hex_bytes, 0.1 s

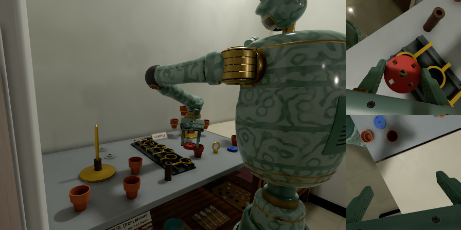R 466 -2 1202, 0 100 1, -50 -1 87, 110. L 91 304 844, -13 83 -54, -97 -1 22, 59. Base. Camera 408, 1 20 98, 100 -4 0

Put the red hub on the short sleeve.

8008008008008008000008BE8EE80178B7FB8A28DB800800800
